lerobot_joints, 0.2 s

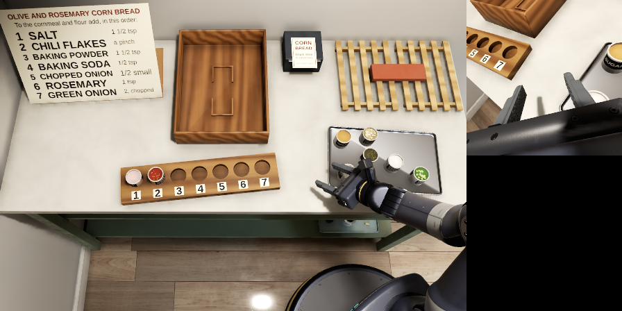R joints 20 29 124 128 32 27, 490 -59 88, 77 16 -62, 20 -98 0, 62. Torso joints 512. Base. Camera 319 375 1202, 31 -21 -93, -57 -82 0
{"j1.pos": 20.0, "j2.pos": 29.1, "j3.pos": 124.3, "j4.pos": 128.1, "j5.pos": 31.5, "j6.pos": 27.0, "grip.pos": 56, "t1.pos": 512.4, "forward.pos": 0.0, "left.pos": 0.0, "turn_left.pos": 0.0}

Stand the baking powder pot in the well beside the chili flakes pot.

{"j1.pos": 27.0, "j2.pos": 28.0, "j3.pos": 128.3, "j4.pos": 132.6, "j5.pos": 33.3, "j6.pos": 22.0, "grip.pos": 56, "t1.pos": 512.4, "forward.pos": 0.0, "left.pos": -0.1, "turn_left.pos": 0.0}
